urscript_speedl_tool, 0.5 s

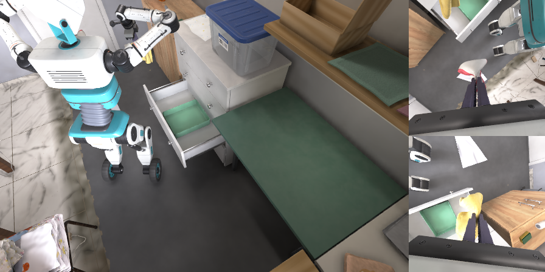R -472 826 1355, 0 94 34, 0 -34 94, 7. L -845 727 1327, 0 100 0, -14 0 -99, 5. Base. Camera 1452, -3 81 58, 100 4 0

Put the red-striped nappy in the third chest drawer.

speedl(in_tool([0.000, -0.002, 0.000, 0.00, 0.00, 0.00]), a=5) # right
rq_move(244) # right
speedl(in_tool([0.000, 0.000, 0.000, 0.00, 0.00, 0.00]), a=5) # left
rq_move(255) # left
set_base([0.036, -0.006, -0.630])
